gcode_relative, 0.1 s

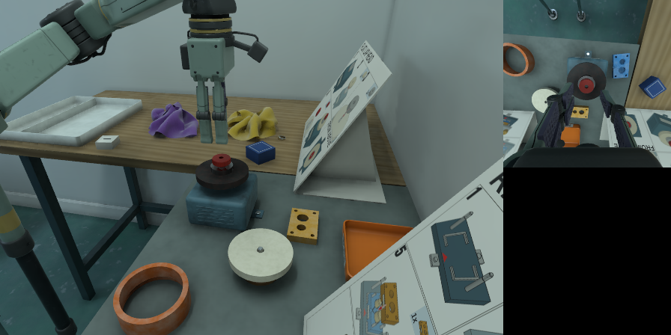R 551 233 983, 0 0 -100, -5 100 0, 46. Base. Camera 709 -243 1185, -18 85 -50, 98 20 -1

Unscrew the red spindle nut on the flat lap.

G91 G1 X0.3 Y-0.1 Z-0.8
